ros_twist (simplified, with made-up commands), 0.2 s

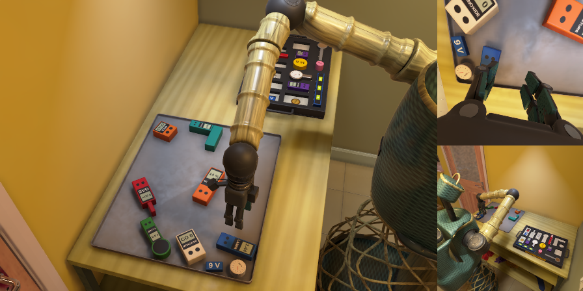R 524 302 901, -1 -1 -100, -2 -100 1, 56. Base. Camera 326 936 1899, 26 -63 -73, -93 -38 0

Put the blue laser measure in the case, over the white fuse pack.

twist: {linear: {x: -0.008, y: 0.168, z: -0.050}, angular: {x: 0.00, y: 0.00, z: -0.01}}
gripper: {position: 0.056}
cmd_vel: {linear: {x: 0.000, y: 0.000}, angular: {z: 0.00}}
